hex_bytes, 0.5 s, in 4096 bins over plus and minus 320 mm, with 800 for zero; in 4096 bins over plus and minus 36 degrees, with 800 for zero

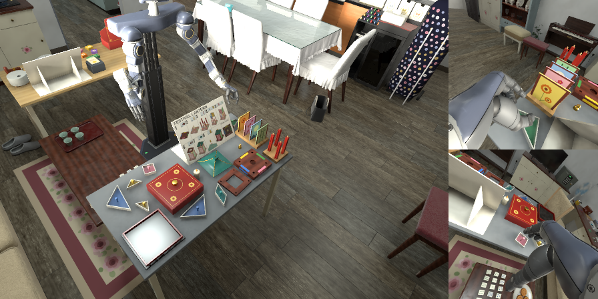R -448 1046 1265, 9 100 -2, 58 -7 -81, 96, tips 15 -12 123, 21 106 124, 4 106 125, -13 107 122, -28 104 102. L 126 1149 1550, 11 67 -73, -99 -1 -16, 23, tips 15 -19 125, 15 -70 125, 6 -43 74, -10 -40 66, -21 -39 60. Base. Camera 1315, 4 73 69, 100 -5 0

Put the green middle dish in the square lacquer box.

8008008008008008000008008008008008008008008008008008008008008008006FB81BA44936890700ECC8067B47F28098467F28008017F88007FF7F87FE8007F9800800800
